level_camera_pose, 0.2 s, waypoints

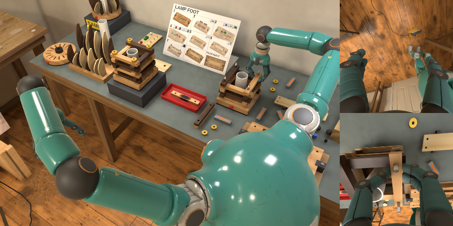R 367 963 1129, 1 100 -1, 83 -1 -56, 18, tips 0 -17 145, 12 18 146, -12 18 146. L -391 755 601, 0 100 1, 84 -1 54, 126, tips 0 75 145, 12 -74 147, -12 -74 147. Base. Camera 1112, -4 73 69, 100 5 0
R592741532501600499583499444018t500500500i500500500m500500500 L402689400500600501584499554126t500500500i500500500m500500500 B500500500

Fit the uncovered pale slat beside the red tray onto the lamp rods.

Rt500498500 L402689400500600500584500554126
